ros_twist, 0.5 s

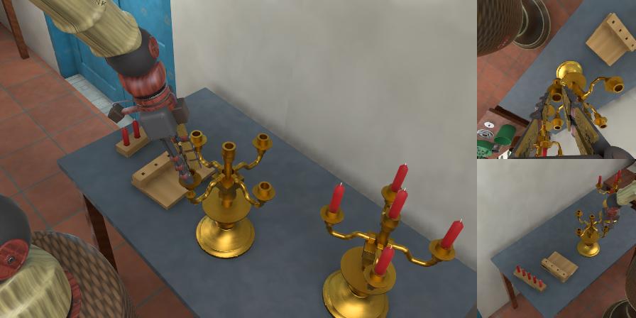R 405 81 1058, 22 -19 -96, 64 76 0, 25. Base. Camera 64 -450 1700, 48 53 -70, 77 -64 4

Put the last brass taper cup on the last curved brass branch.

twist: {linear: {x: -0.001, y: 0.002, z: -0.009}, angular: {x: -0.02, y: -0.01, z: 0.00}}
gripper: {position: 0.000}
cmd_vel: {linear: {x: 0.000, y: 0.000}, angular: {z: 0.000}}
